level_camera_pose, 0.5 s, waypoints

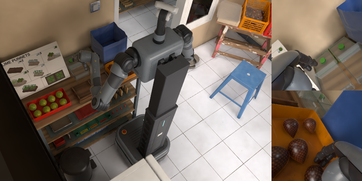R 74 1701 1439, 13 99 -6, -92 14 37, 63, tips 17 7 124, 27 86 125, 6 87 124, -13 40 66. L -286 1537 1285, 1 100 1, 59 0 -81, 96, tips 17 13 122, 29 -106 123, 6 -107 125, -18 -107 121. Base. Camera 1726, 6 82 57, 100 -7 0
R519925610513599494408514537063t500500500i500500500m500500500r500500500 L429884571501600501559500419096t500500500i500500500m500500500r500500500 B500500500

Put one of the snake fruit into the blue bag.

R519926610514599494408515537039t500512500i499486500m500486500
